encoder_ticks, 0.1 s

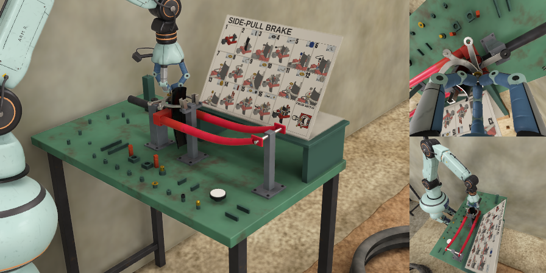R joints 25 18 96 5 57 -44, 440 -205 198, 0 0 -100, 96 29 0, 5, tips 0 -10 131, 9 5 132, -9 5 131. Torso joints 245. Base. Camera -912 -1121 826, 78 46 -43, 50 -87 -3
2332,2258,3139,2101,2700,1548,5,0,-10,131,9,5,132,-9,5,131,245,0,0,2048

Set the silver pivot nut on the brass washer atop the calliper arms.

2332,2263,3143,2101,2691,1548,0,0,-5,129,2,1,126,-2,1,126,245,0,0,2048
